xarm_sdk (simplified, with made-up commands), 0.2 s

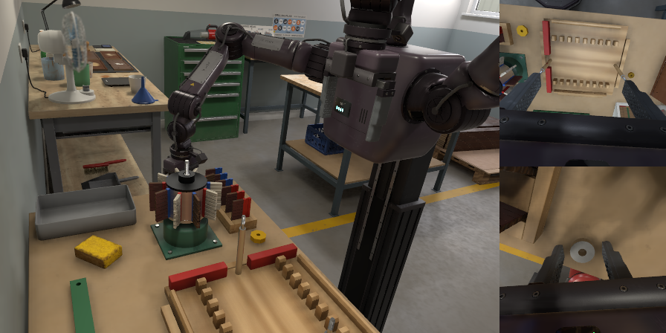R 483 -312 13, -1 0 -100, 87 49 0, 50. L 374 238 424, 0 0 -100, 0 100 0, 110. Base. Camera 812 688 609, -45 -79 -43, -89 46 9
right.set_servo_cartesian([482.7, -312.4, 13.3, -179.8, -0.2, 119.0])
right.set_gripper_position(390)
left.set_servo_cartesian([374.4, 237.7, 423.9, 180.0, -0.1, 180.0])
left.set_gripper_position(850)
base.move(0.0, 0.0, 0.0)

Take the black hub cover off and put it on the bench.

right.set_servo_cartesian([482.8, -310.9, 13.5, -179.8, -0.2, 119.0])
left.set_servo_cartesian([374.6, 237.7, 423.8, 180.0, -0.1, 180.0])
base.move(0.0, 0.1, 0.0)
